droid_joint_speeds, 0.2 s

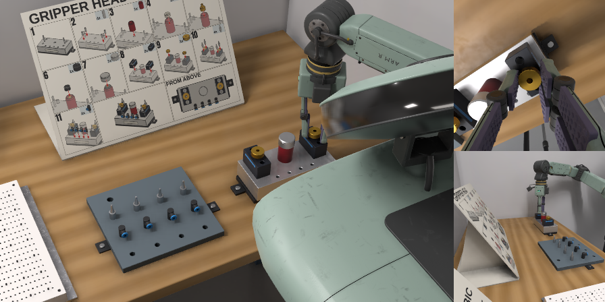R joints 87 110 -80 109 -67 93 58, 619 -210 100, 0 0 -100, -55 -84 0, 23. Torso joints 619. Base. Camera -271 483 1070, 64 -36 -68, -47 -88 3

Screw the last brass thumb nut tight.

[-0.02, -0.03, 0.00, -0.03, 0.01, 0.03, 2.05, 1.00, 0.002, 0.000, 0.000, 0.00]
